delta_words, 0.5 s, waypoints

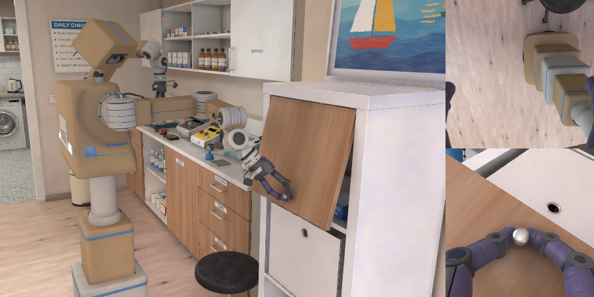R 198 436 1169, 67 73 -9, -51 55 67, 3, tips 0 -10 146, 0 10 146. L -294 280 1884, 0 100 0, 48 0 -88, 126, tips 0 75 146, 0 -74 147. Camera 1578, 0 24 97, 100 0 0

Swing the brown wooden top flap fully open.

R left 88 up 53 near 47 tipnear 7 cw 2 tipleft 22 close 3t500515493i500479489 L right 0 tipaway 0
